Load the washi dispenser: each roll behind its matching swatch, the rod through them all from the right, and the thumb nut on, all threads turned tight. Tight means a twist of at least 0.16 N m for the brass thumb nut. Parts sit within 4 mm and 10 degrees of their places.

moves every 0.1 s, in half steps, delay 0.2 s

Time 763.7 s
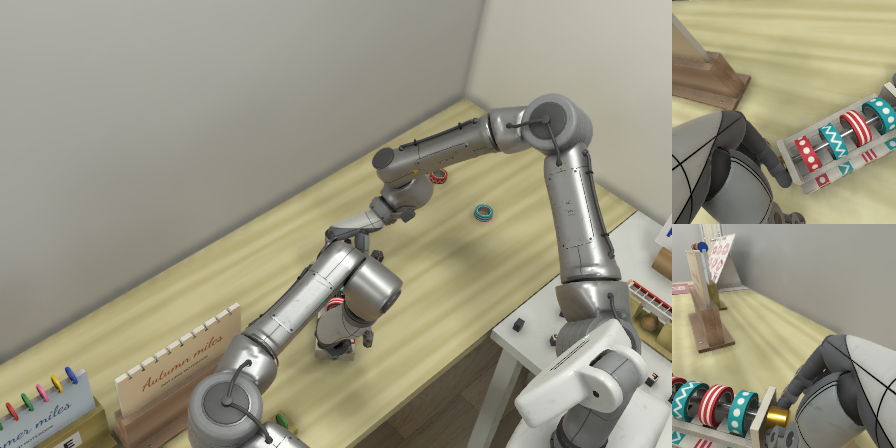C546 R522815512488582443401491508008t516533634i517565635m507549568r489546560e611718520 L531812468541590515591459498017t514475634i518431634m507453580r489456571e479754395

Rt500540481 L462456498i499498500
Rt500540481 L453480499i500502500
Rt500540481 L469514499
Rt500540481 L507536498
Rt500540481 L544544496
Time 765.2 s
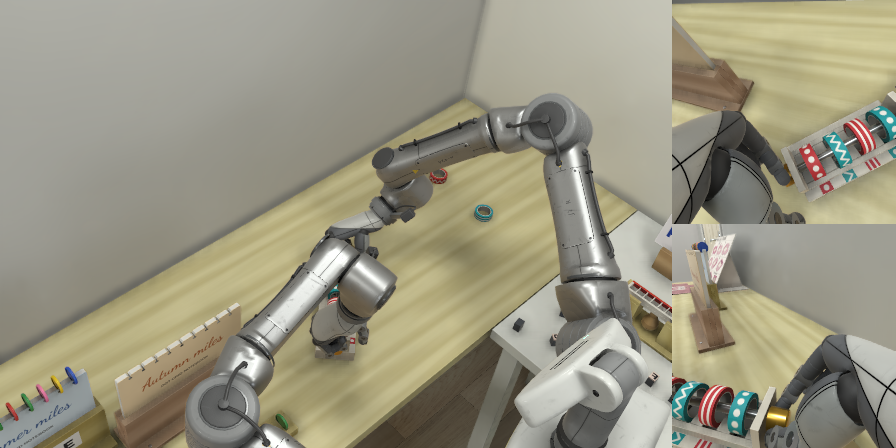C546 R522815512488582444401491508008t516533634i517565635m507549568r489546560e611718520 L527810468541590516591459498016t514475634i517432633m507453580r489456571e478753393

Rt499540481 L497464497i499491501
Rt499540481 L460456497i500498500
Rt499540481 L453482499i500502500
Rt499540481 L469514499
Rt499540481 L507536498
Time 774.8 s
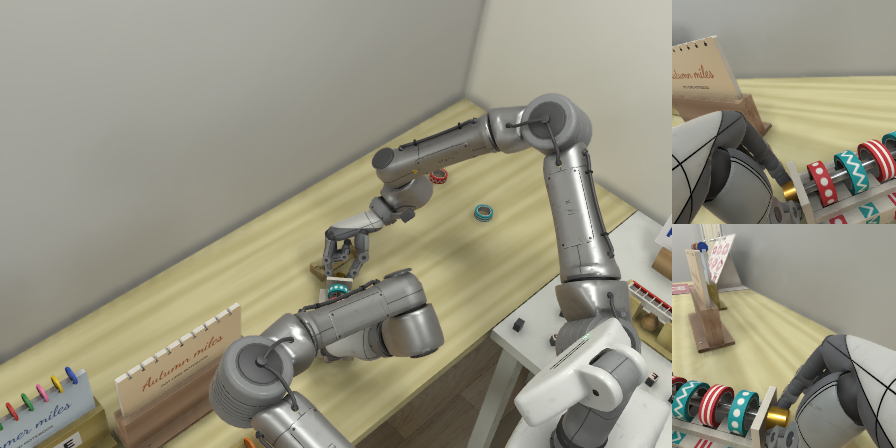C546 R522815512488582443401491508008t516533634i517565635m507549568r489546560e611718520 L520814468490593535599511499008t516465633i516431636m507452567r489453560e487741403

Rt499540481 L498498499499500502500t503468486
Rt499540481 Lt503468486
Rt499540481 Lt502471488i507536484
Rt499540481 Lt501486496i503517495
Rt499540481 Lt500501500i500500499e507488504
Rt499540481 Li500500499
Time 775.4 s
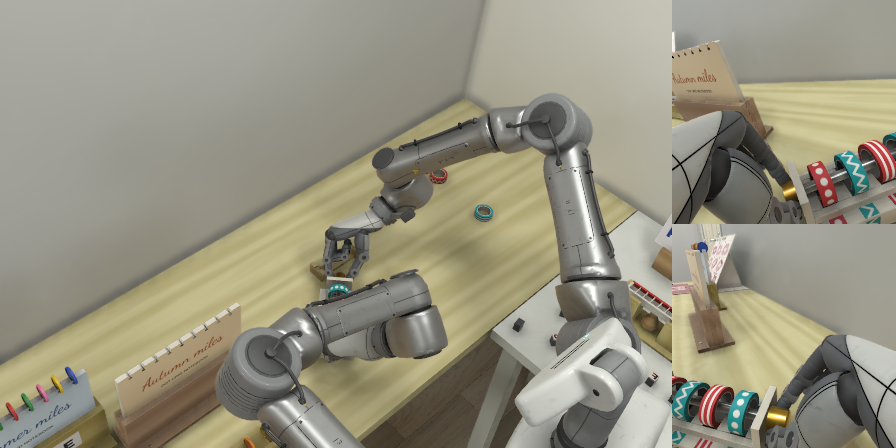C546 R522815512488582443401491508008t516533634i517565635m507549568r489546560e611718520 L520814468489593535599512499008t516465633i516430636m507452567r489453560e488741403

Rt499540481 Lt500501500i500500499
Rt499540481 Lt500501500
Rt499540481 Lt500502500i500499500
Rt499540481 Lt499506500i500495500m500501502r500501502
Rt499540481 Lt498510501i500492500m500501506r500502505
Rt499540481 Li500495500m500501509r500501506
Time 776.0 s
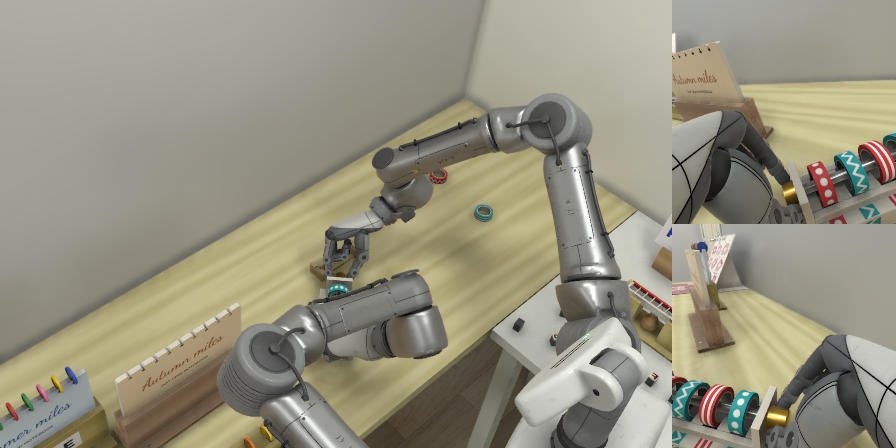C546 R522815512488582443401491508008t516533634i517565635m507549568r489546560e611718520 L520814468489593535599513499014t515469633i516426636m507452568r489453561e489739403

Rt499540481 Lt499504501m500501508r500501506
Rt499540481 Lt500499500i500502500m499500507r500502507
Rt499540481 L497498497499500486500t501495499i501504499r500502505
Rt499540481 L491498498499500465500t500498500i500502500
Rt499540481 L486498498499500443500t500498500i500503500
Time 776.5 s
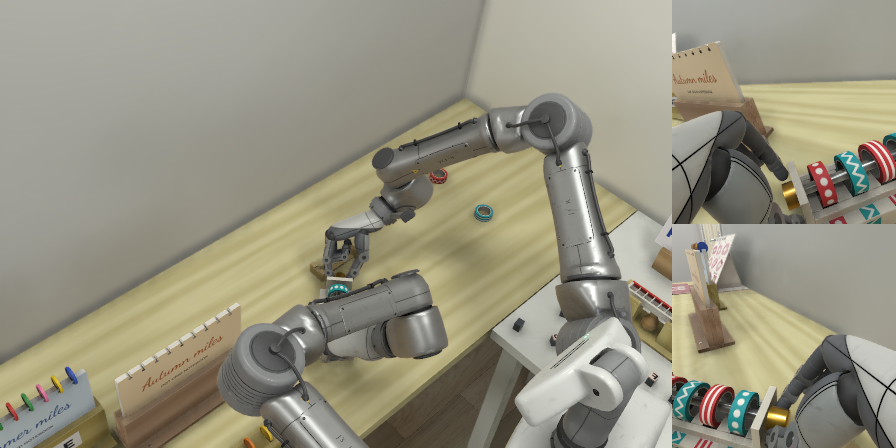C546 R522815512488582443401491508008t516533634i517565635m507549568r489546560e610718520 L520814468492594534600509499021t514475634i516423636m507453579r489457571e487739402

Rt499540481 L483502495497502428500t500494499i500507499m500500499r500500498
Rt499540481 L484504497496502419500t500501500i500501500r500500499
Rt499540481 L486506498499500416500t500502500m500500501r500500501
Rt499540481 L490502499500500439500
Rt499540481 Lr500500501
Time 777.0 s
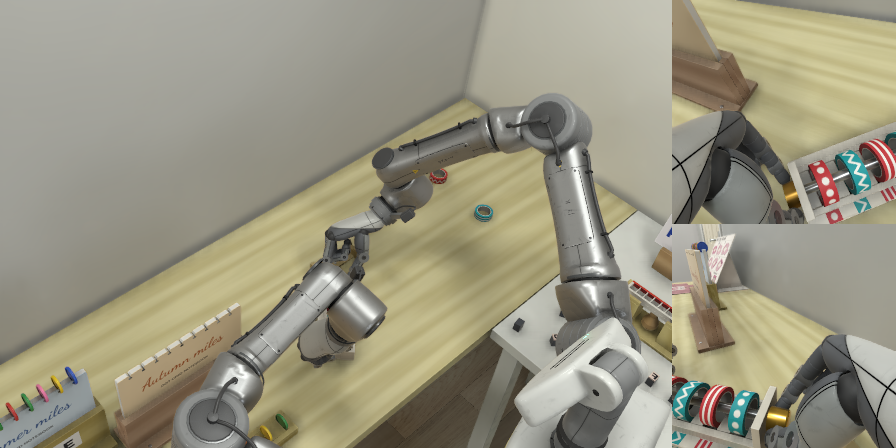C546 R521815512488582443401491508008t516533634i517565635m507549567r489546560e611718520 L519815468550581532585447500018t515473634i517425635m506453579r489457570e470757380

Rt499540481 L501498498
Rt499540481 L501498498501500498500
Rt499540481
Rt499540481 Li500501500
Rt499540481 Lt501497501i500505500
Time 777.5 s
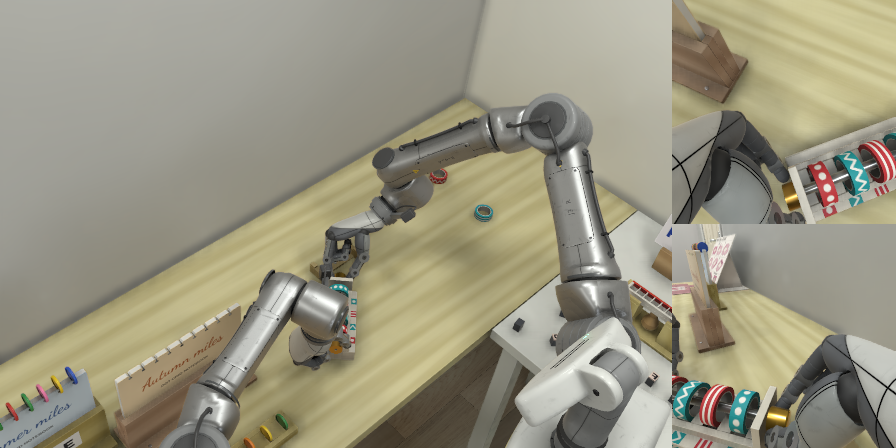C546 R522815512488582443401491508008t516533634i517565635m507549567r489546560e611718520 L518814469559574532578437499019t514474634i517424636m506453580r489457572e468761376

Rt499540481 Lt501493501i500508500
Rt498540481 Lt501490500i500511500
Rt498540481 Lt502489500i500506500
Rt498540481 Lt500496499i500504499
Rt498540481 Lt502479493i503520492m500500498r500500498
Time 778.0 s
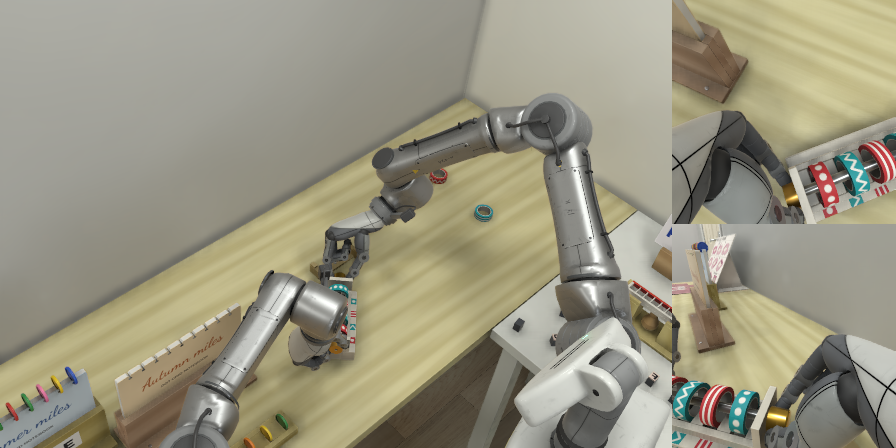C546 R522815512488582443401491508008t516533634i517565635m507549567r489546560e611718520 L518814468560574532578437499011t515469635i516431637m506453580r489457572e468761376

Rt498540481 Lt504464484i507535483m500500496r500500497
Rt498540481 Lt506456478i509541477r500500497
Rt498540481 Lt506456478m500500497r500500497
Rt498540481 Lt506456478i509541477m500500497r500500497
Rt498540481 Lt505457479m500500497r500500497
Rt498540481 L503498497499500504500t505459480i508540479m500500497r500500497
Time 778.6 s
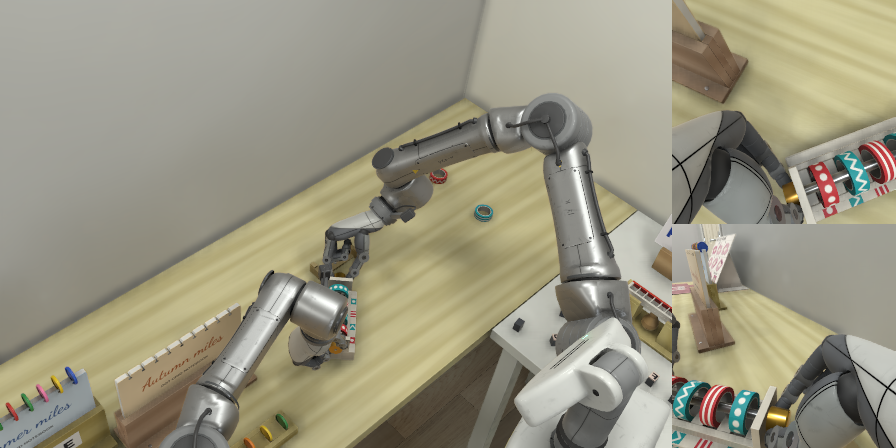C546 R522815512488582443401491508008t516533634i517565635m507549567r489546560e611718520 L518814468559574532578438499008t516467634i517433635m507453576r489457568e468761376

Rt498540481 L503498497499500510500t505460481i508539480m500500497r500499497
Rt498540481 L503498497501500514500t505461481m500500497r500499497
Rt498540481 L504498498501500517500t504461482i507538480m500500497r500499497
Rt498540481 L505498497501500520500t504462483i507538481m500500497r500499498
Rt498540481 L505496497501500520500t504463483m500500497
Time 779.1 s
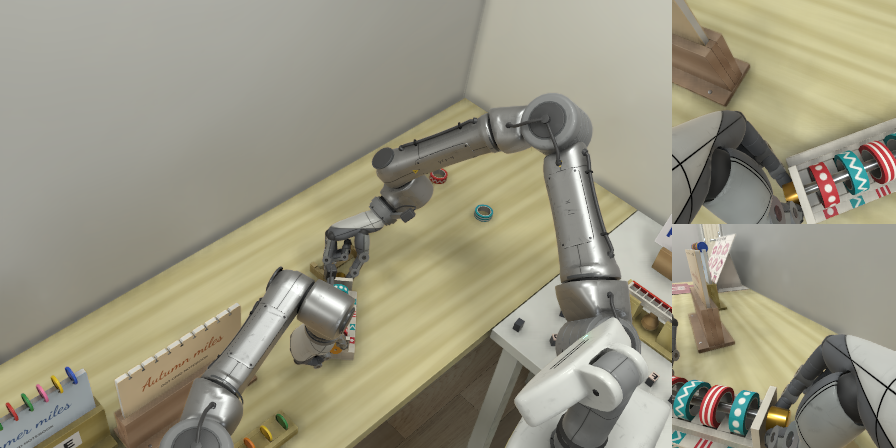C546 R522815512488582443401491508008t516533634i517565635m507549567r489546560e611718520 L518814468553578532583444499008t516467634i517433636m507453572r489456563e469758379

Rt498540481 L504498498501500520500t504463483m500499498r500498499
Rt498540481 L504498498500500521500t504464484
Rt498540481 L504498498500500521500t503465484m500499499
Rt498540481 L504498498501500523500t503465485
Rt498540481 L503498497501500517500t503466485
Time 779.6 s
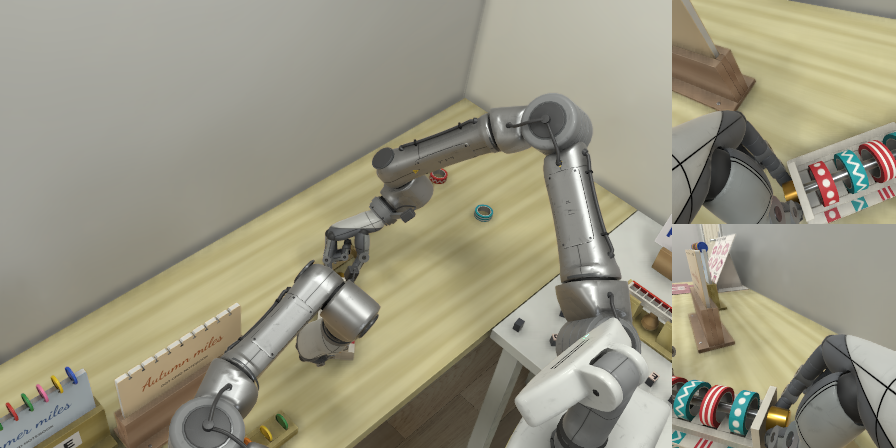C546 R522815512488582443401491508008t516533634i517565635m507549567r489546560e611718520 L519814468539586532591459499008t516465634i517431636m507452568r489453560e473751384

Rt498540481 Lt503466485
Rt498540481 L500500497t503466485
Rt498540481 Lt503466485
Rt498540481 Lt502469488i506536483
Rt498540481 Lt501486496i503517495
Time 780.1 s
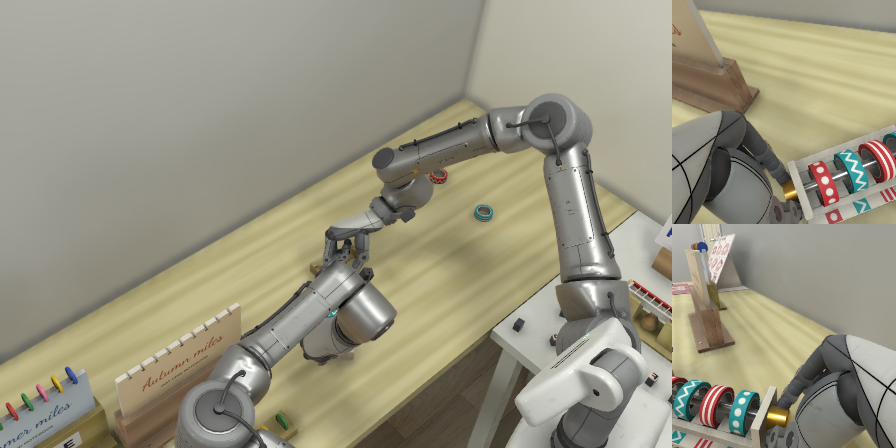C546 R522815512488582443401491508008t516533634i517565635m507549567r489546560e611718520 L519814468531589533594467499009t516466634i517430637m507451568r489453560e474749386

Rt498540481 L500498497t500501500i499500500
Rt498540481 Li499499500
Rt498540481
Rt498540481 Lt500500499i500500499
Rt498540481 Lt500501500i500499500
Rt498540481 Lt499505500i500495499m500500502r500501502
Rt498540481 Lt498509500i500493499r500502505
Rt498540481 Lt498509500m500501507r500503507
Rt498540481 Lt499505501i500497500m500500506r500502507
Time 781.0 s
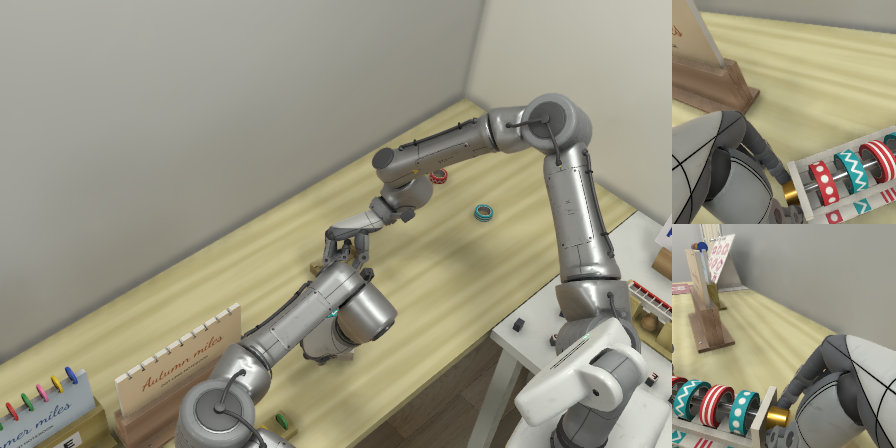C546 R521815512488582443401491508008t516533634i517565635m507549567r489546560e611718520 L519814468531589533595468499016t515470634i516426636m507451569r489454562e474749386

Rt498540481 Lt500501501m500500507r500501505
Rt498540481 Li500501500m500500506r500500503
Rt500536485i508458476 Li500501500m500501504r500500502
Rt498517495i503479493 L499492492t500503500i500497500m500501503
R500496497t500499500i500501500 L496484483t499507500i500493500
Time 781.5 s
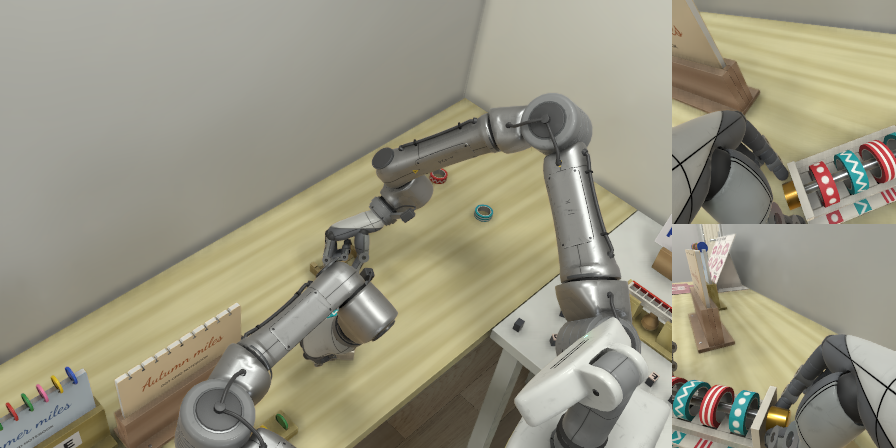C546 R522815512488582443401491508008t516533634i517565635m507549567r489546560e611718520 L519814468531589533595468499024t514477634i516422636m507452578r489457570e474749386

L493474478501502498500t499510500i500490500
L491464474
Rt500501500i500501500 L493448472
Rt500499500i500501500 L497434476501502498500
Rt500496499i500505499m500500502r500499502 L500432479
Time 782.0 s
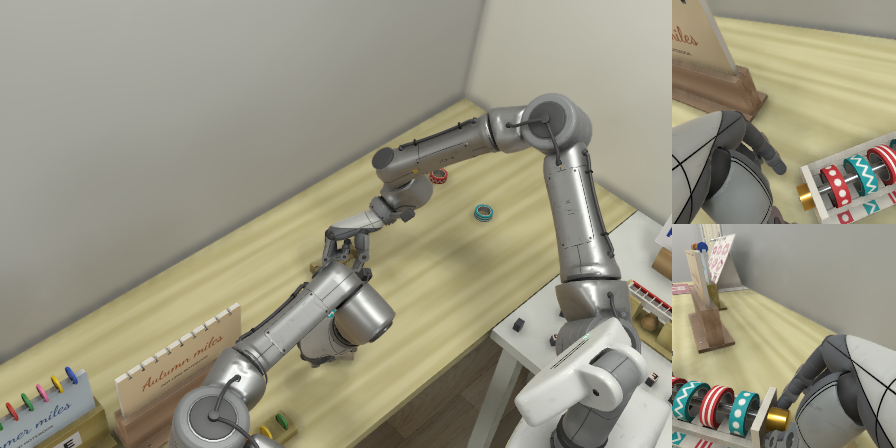C546 R521815512488582443401491508012t515530634i517568636m507549567r489546560e610718520 L518808464532589533594467498038t513486634i516412636m507453580r489457571e472744380

Rt499493499i499509499r500499505 L500438482500502497500
R502494504t499492500i499511500m500499507r500499506 L499452486
R504488514501498498500t498491500i499511500m500500506r500499506 L499466489
R504476522t499491500i500511500m500500507r500499505 L499482492500502500500
R503466527t499492500i500509500m500500506r500499504 L501492496
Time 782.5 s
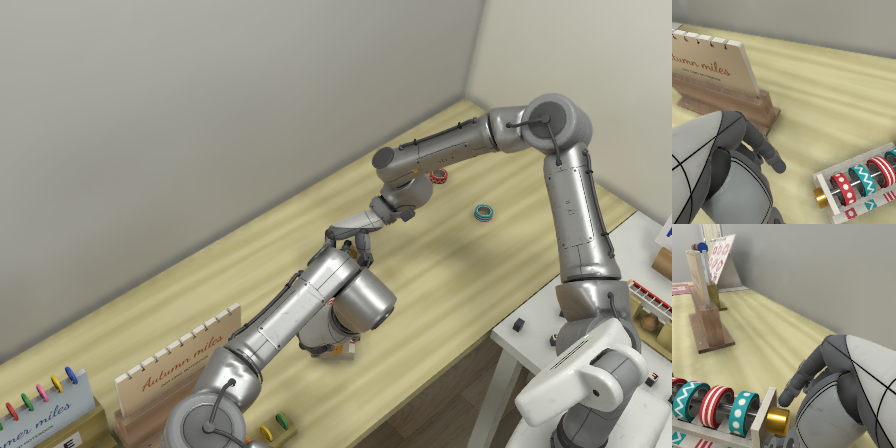C546 R522814513488582443401491508024t514522634i516578635m507548572r489545566e611717520 L517792459533588533594466497038t512487634i516411636m507453580r489457571e472737374

R503450527498498499500m500499505r500499503
R503436524
R501430517501496498500
R499434513
R499448510
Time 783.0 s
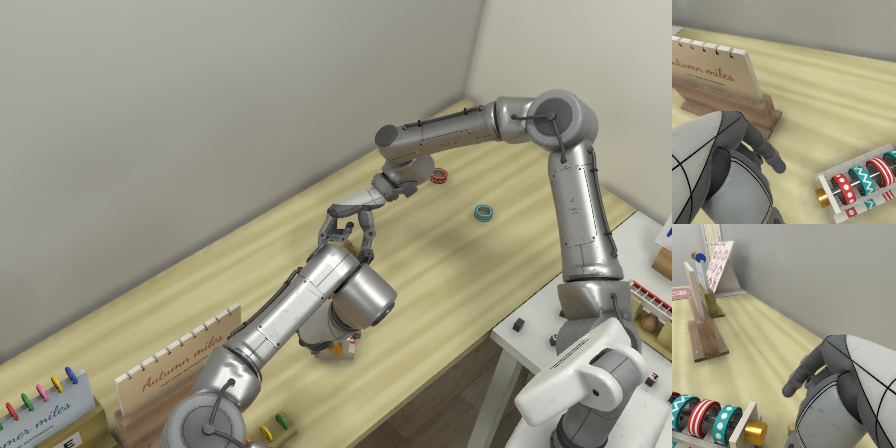C546 R522802520490581443401492506038t513513634i516588635m507547580r489543571e612711516 L517791459534588532594466496038t512487634i516411636m507453580r489457571e472736374

R499464507500498500500
R500482503
R501492498
R500496497
hold
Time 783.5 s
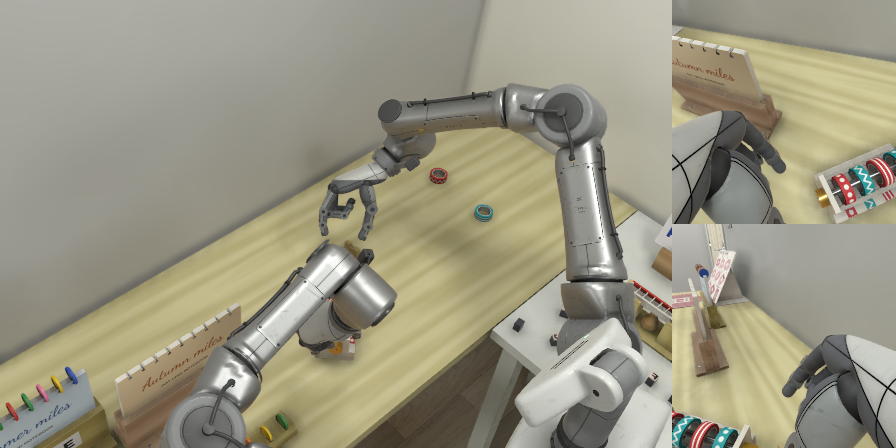C546 R522792523491582443400492504038t512513634i516589635m507547580r489543571e613708514 L517791459534588533594466496038t512487634i516411636m507453580r489457571e472736374

hold
hold
hold
hold
hold
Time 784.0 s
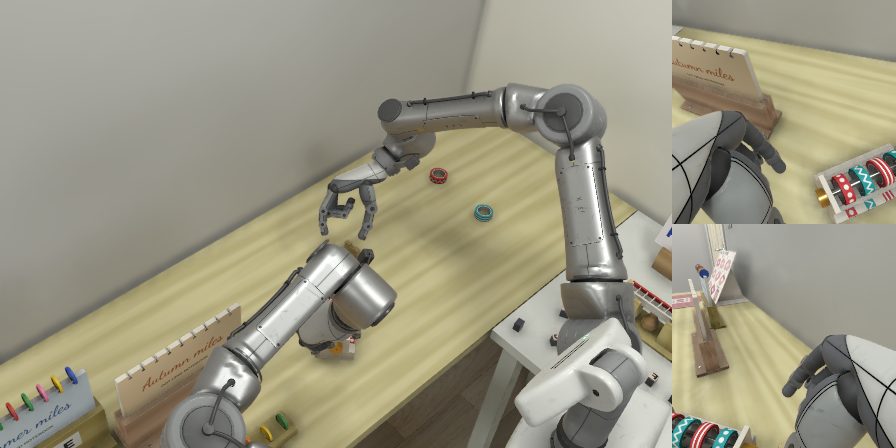C546 R522792523491582443400492504038t512513634i516589635m507547580r489543571e613708514 L517791459534588533594466496038t512487634i516411636m507453580r489457571e472736374

hold
hold
hold
hold
hold
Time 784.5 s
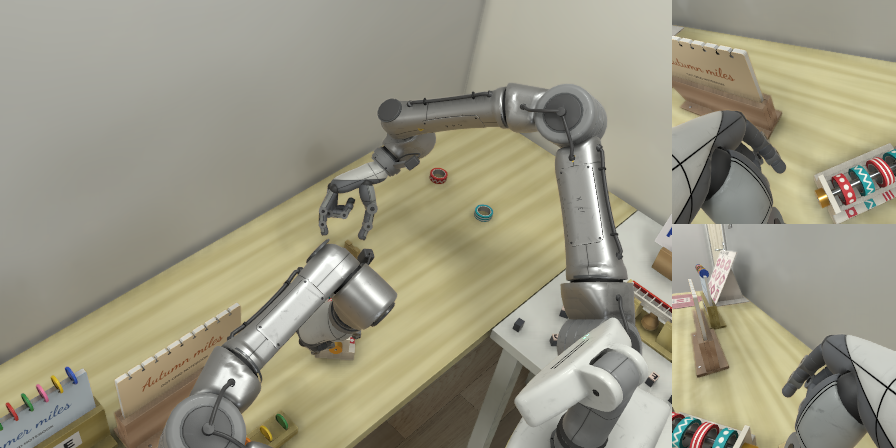C546 R522792523491582443400492504038t512513634i516589635m507547580r489543571e613708514 L517791459534588533594466496038t512487634i516411636m507453580r489457571e472736374

done
